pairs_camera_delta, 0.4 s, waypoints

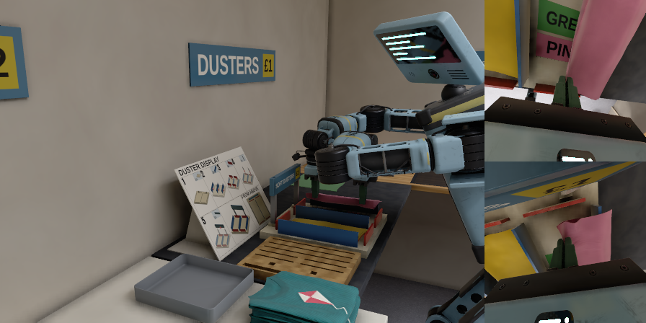R 274 121 1559, 5 95 30, 47 -29 84, 2. L 427 137 1478, 5 95 30, 46 -29 84, 2. Base. Camera 551, -1 -98 -21

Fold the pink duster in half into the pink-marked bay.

R: position x=-12 y=+28 z=-16 rotation rx=+0.3 ry=-0.1 rz=+0.1 grip=-2 | L: position x=-11 y=+29 z=-16 rotation rx=+0.1 ry=+0.0 rz=-0.1 grip=-2 | base forward=+0 left=+0 turn_left=+0.0
